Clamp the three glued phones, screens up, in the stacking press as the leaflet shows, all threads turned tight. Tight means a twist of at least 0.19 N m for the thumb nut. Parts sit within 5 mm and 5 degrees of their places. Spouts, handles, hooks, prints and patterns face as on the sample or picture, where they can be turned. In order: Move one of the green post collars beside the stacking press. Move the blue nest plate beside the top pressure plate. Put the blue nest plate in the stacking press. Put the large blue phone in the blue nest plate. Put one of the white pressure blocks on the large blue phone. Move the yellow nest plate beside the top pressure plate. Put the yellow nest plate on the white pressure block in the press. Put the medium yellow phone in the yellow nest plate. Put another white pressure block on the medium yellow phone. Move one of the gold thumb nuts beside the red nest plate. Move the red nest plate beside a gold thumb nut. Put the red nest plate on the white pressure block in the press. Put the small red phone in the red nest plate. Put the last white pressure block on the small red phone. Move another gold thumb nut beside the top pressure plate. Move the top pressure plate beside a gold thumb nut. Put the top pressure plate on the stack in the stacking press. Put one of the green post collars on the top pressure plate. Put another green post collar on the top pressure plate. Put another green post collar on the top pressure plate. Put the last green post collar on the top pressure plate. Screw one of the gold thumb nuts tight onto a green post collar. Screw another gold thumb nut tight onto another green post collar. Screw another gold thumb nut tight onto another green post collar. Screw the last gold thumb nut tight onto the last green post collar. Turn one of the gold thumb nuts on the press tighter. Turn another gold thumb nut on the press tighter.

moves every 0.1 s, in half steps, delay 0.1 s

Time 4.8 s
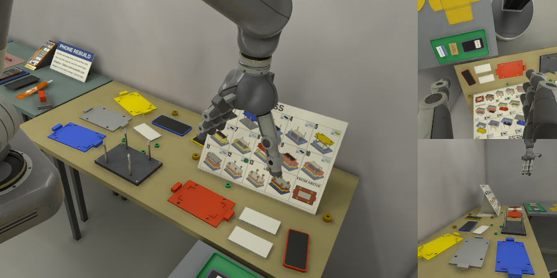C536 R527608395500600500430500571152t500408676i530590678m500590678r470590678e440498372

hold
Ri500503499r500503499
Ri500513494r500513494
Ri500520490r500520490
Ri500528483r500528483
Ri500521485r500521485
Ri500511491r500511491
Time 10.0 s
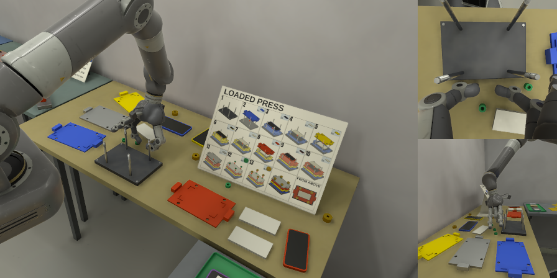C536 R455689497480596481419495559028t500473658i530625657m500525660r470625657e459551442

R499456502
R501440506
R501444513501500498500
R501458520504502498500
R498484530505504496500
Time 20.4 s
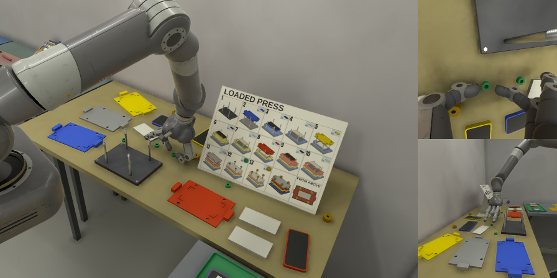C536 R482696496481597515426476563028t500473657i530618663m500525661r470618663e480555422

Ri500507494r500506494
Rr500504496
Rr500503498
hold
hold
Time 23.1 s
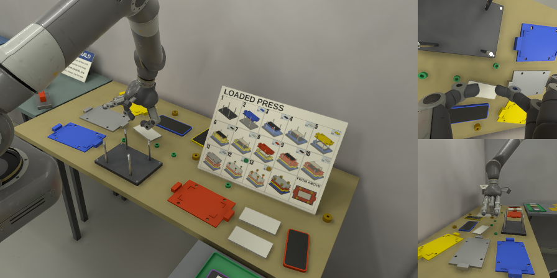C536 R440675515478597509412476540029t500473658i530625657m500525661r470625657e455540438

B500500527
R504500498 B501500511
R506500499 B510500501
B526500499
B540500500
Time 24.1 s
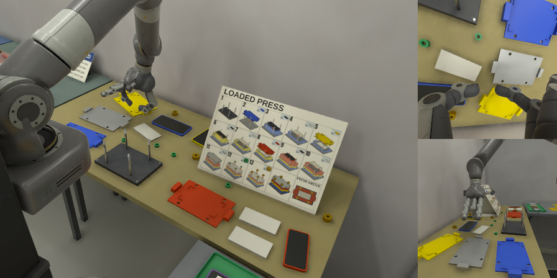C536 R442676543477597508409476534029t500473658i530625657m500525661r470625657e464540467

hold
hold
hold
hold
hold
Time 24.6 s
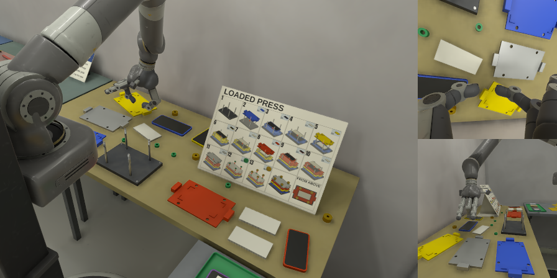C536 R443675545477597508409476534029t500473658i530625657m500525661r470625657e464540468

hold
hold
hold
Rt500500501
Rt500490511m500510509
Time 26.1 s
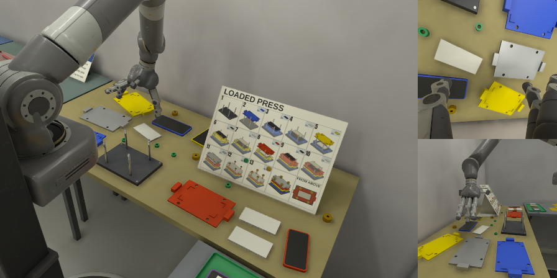C536 R443674545477597508409476534146t500414677i530625657m500583679r470625657e464540467

R492472490497510500500t500510499m500490499
R487470484494518498500t500508500m500489500
R482484477492526497500t500507500m500489500
R477498474492532497500t500506500m500489500
R476504471491534499500t500506500m500489500
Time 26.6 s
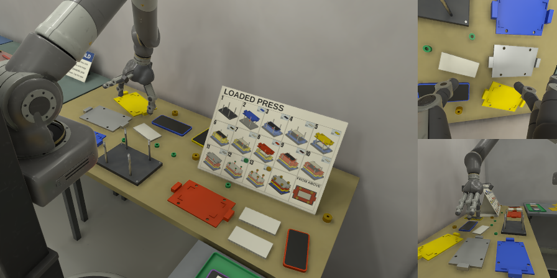C536 R439669540480598508417479552116t500427676i530625657m500566678r470625657e458532465

R477506470491534499500t500507500m500489500
R476508471492534497500t500508500m500489500
R476508471492534497500t500509500m500489500
R475508470492534497500t500509500m500488500
R476508468492534497500t500509499m500488500
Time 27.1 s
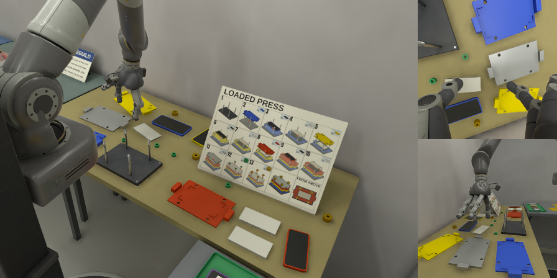C536 R432672532484599506439486578089t500437677i530625657m500549678r470625657e448526466

R476508471492534497500t500509500m500488500
R476508471492534497500t500509500m500489500
R476508471493534495500t500509500m500495500
R475508470493534495500t500511500m500496500
R475508470495534497500t500511500
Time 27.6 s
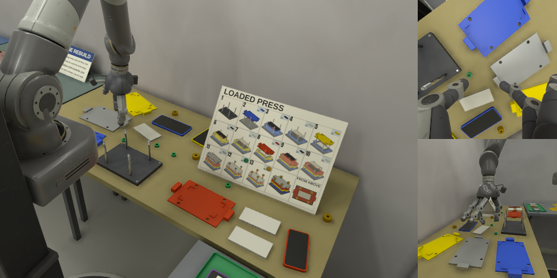C536 R425674524489599504468493595063t500450676i530625657m500537678r470625657e437522467

R476506471495534497500t500512500
R477508470495534497500t500504499m500493498
R476508471495534497500m500500499
R476508471496534495500t500504499m500497499
R476508471496534495500t500513498i500497503m500486497r500497503
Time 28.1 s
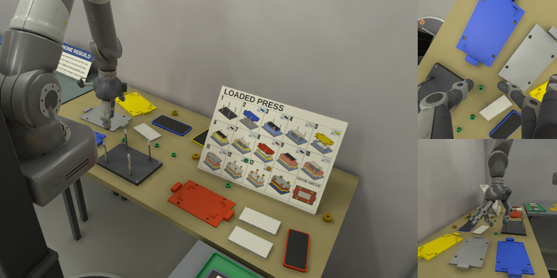C536 R419676516494600503501497600051t500459676i530625657m500533677r470625657e425520468

R475508470496534495500t500520496i500493506m500474492r500493506
R476508471496534495500t500501501i500500499m500506502r500500499
R477510470496534495500i500503497m500515504r500503497
R478514472498532496500
R480524476498526496500
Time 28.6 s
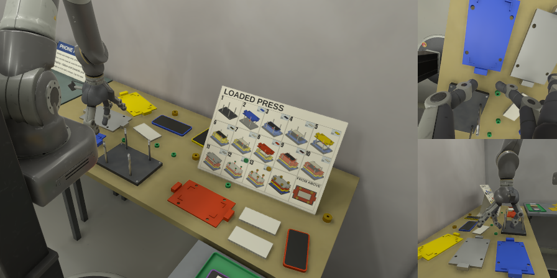C536 R412679508499600501533500594044t500465676i530624657m500532678r470624657e413519468

R485532483500520497500t500498500
R492528490498512499500
R498520496m500501500
R498510499
R498504499
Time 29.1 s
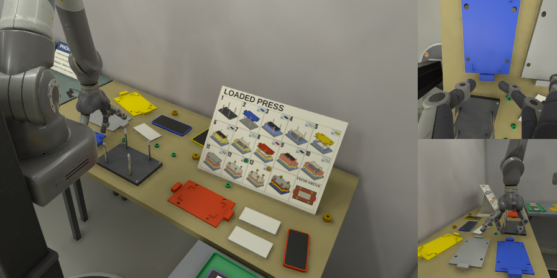C536 R410685505500600500543500590048t500463676i530625657m500535678r470625657e409523472

hold
hold
R500508500
R500518500
R500528500
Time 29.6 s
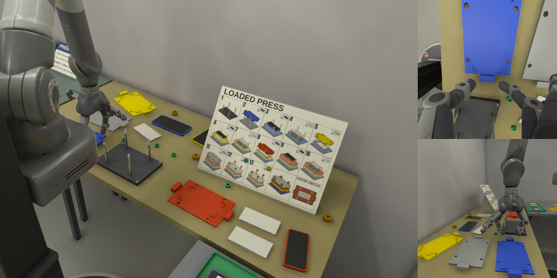C536 R410687505500600500543500590048t500463676i530625657m500535678r470625657e409525473

R500532500
R502526501
R500518500
hold
R501502498
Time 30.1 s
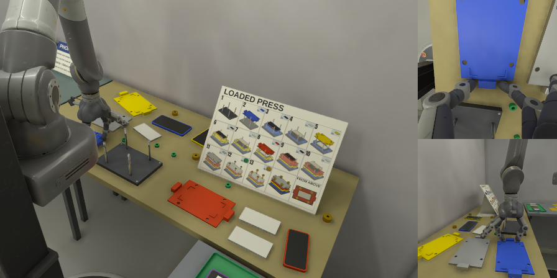C536 R410693505500600500543500590048t500463676i530625657m500535678r470625657e409529477

hold
hold
R500498500
hold
R500498500
hold
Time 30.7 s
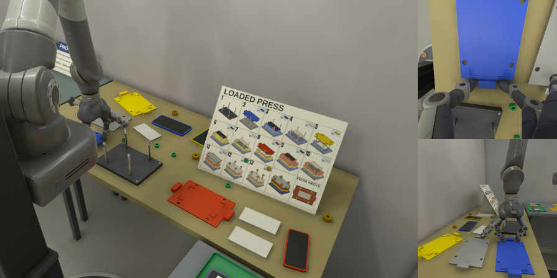C536 R410693505500600500543500590048t500463676i530625657m500535678r470625657e409529477

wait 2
Rt500505500m500495500
hold
Rt500505500m500495500
Rt500505500m500495500
Rt500505500m500495500
Rt500501500m500499500
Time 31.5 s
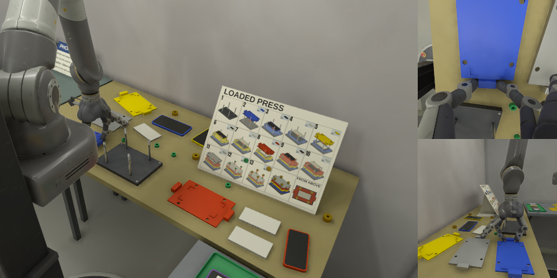C536 R410693505500600500543500590036t500469676i530625657m500529678r470625657e409529477

Rt500507498i500497503m500489497r500497503
Rt500514495i500493506m500478492r500493506
Rt500519493i500493506m500471488r500493506
Ri500492506m500472489r500492506
Rt500519494i500492506m500471489r500492506
Ri500492506r500492506
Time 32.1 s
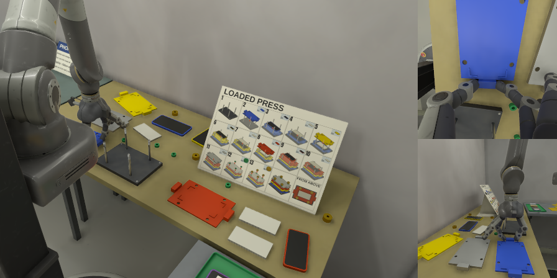C536 R410693505500600500543500590033t500470675i530616664m500527678r470616664e409529477

Ri500492505r500492505
Ri500492505r500492505
Ri500492505r500492505
R500494500i500492505r500492505
R500486500
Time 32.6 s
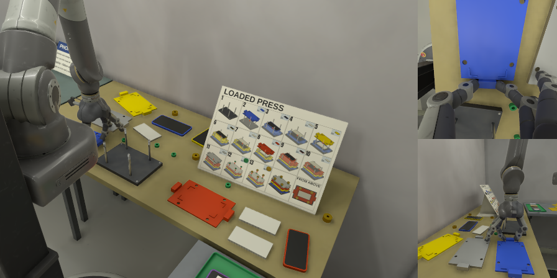C536 R410693505500600500543500590033t500470675i530604672m500527678r470604672e409529477

R497474500
R494462501
R490458508
R484464516500498500500
R478478528500496500500
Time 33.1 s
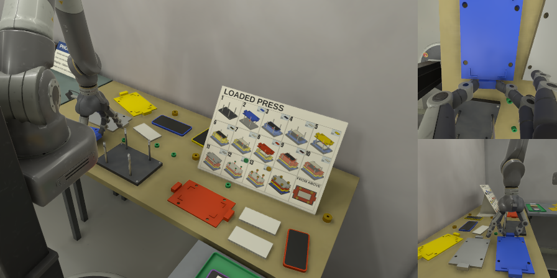C536 R409685506500600500542500591033t500470675i530600675m500527678r470600675e407523471

R472490547500496500500
R470498557500494500500
R473498564502494501500
R476500566500494503500
R484498569500492503500
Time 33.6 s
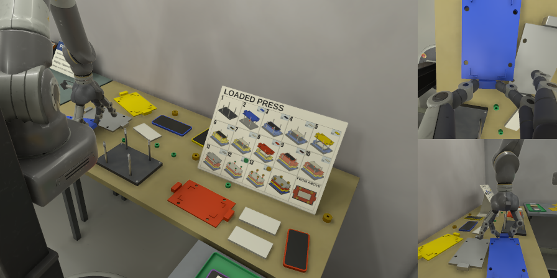C536 R401683520500600500538500593033t500470675i530599675m500527678r470599675e402527474

R492498570502492501500
R500498570502494501500
R507500571502494501500
R515500569502494501500
R519498567502494501500
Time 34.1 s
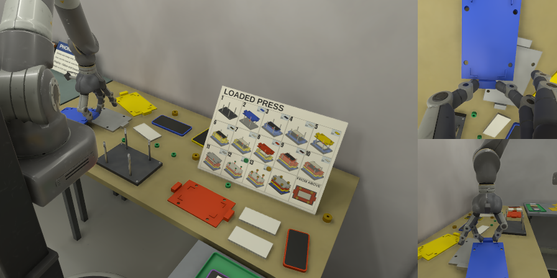C536 R401683540500600499531501595033t500470675i530599675m500527678r470599675e403536481

R523498565502494501500
R525498559502494501500
R524500546
R517504529503498502500
R509512511
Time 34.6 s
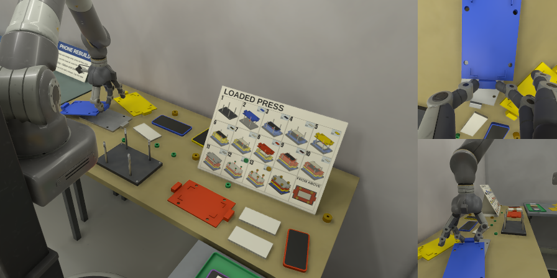C536 R407683555500600499527501596033t500470675i530599675m500527678r470599675e407544486

R506518502
R506520499
R506518499
R506516499
R504512498500500500500
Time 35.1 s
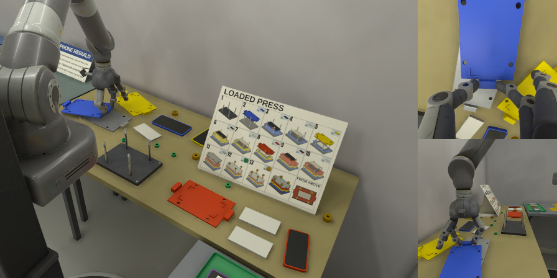C536 R409688556499600500527500596033t500470675i530599675m500527678r470599675e409547488

hold
hold
hold
R500500500t500510497m500485495
Rt500499500m500499500
Rt500498500m500501500
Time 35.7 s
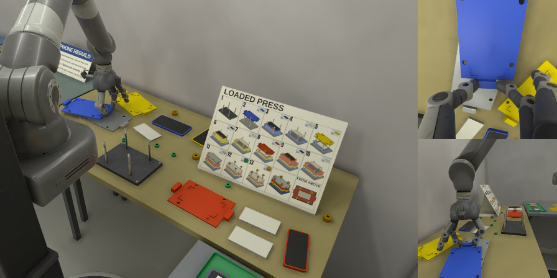C536 R409689556500600500527500596034t500470675i530599675m500528678r470599675e409548488

Rt500497500m500502500
Rt500497500m500503500
Rt500495500i500507496m500506500r500507496
Ri500514491r500514491
Ri500519487r500519487
hold
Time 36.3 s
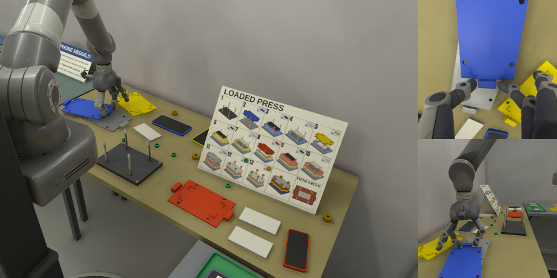C536 R409689556500600500527500596047t500464676i530609669m500534678r470609669e409548488

Rt500499500i500511491r500511491
Ri500507494r500507494
Ri500505496r500505496
hold
Ri500501499r500501499
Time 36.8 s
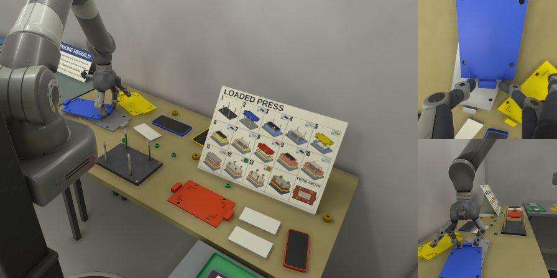C536 R409689556500600500527500596049t500463676i530625657m500535678r470625657e409548488

R498496499
R497488500
R488482504
R474480506
R467484509
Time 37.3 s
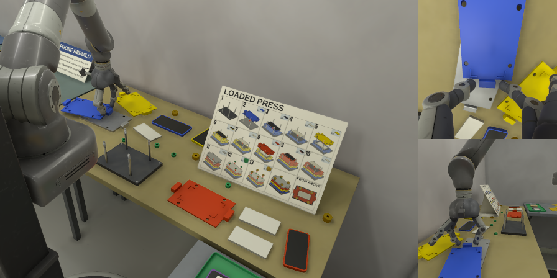C536 R407686556499600500527500596049t500463676i530624657m500535678r470624657e408546487

R470488508
R482494505
R493496503
hold
hold
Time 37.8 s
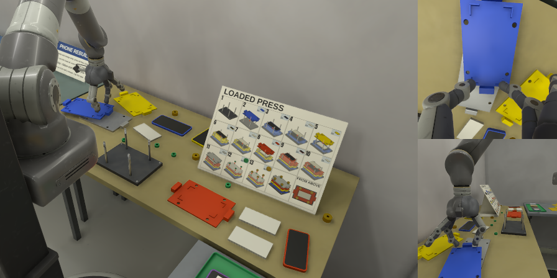C536 R402684558500600500527500596049t500463676i530624657m500535678r470624657e405546487

hold
Rt500497501i500499501m500503501r500499501
Rt500484505i500491508m500516504r500491508
Rt500464505i500479515m500530504r500479515
Rt500451500i500471518m500545500r500471518
Rt500458495i500475514m500540496r500475514
Rt500475494i500485507r500485507
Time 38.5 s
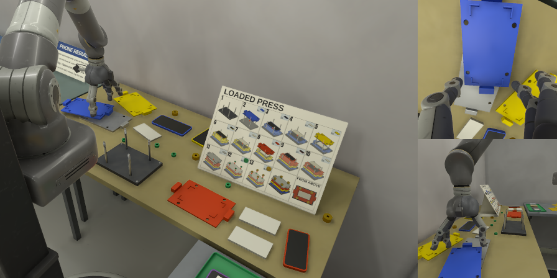C536 R402684558500600500527500596139t500418680i530597675m500580681r470597675e405546487

hold
hold
hold
R500492500t500507500i500491500m500492500r500491500
R498484499t500512500i500488500m500488500r500488500
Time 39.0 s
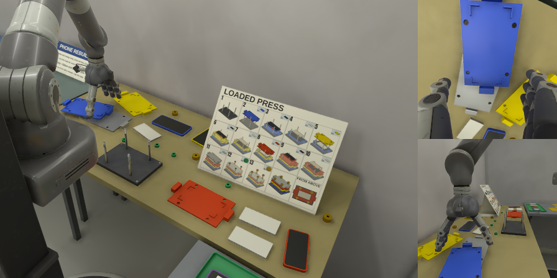C536 R402684558500600500527500596152t500408676i530590678m500590678r470590678e405546487

R492478501t500511500i500489500m500489500r500489500
R483480503t500503501i500501500m500501500r500501500
R467490509t500510502i500495501m500496501r500495501
R455500512t500501500i500496500m500497500r500497500
R446506514t500501498i500496499m500497499
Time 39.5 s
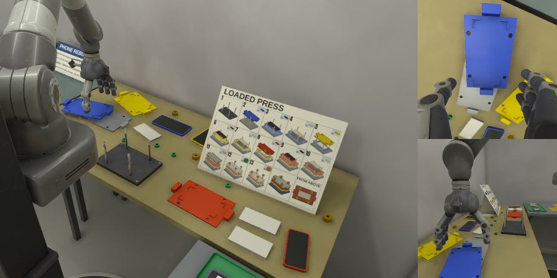C536 R396680559499600500527500596133t500422678i530578679m500578679r470578679e402544486

R444506514t500499498i500502499m500502499r500502499
R456510511t500511502i500495501m500496501r500495501
R471516507t500501500i500499500m500499500r500499500
R487516505500500500500t500506502i500495501m500495501r500496501
R496514502t500496498i500502499m500501499r500502499
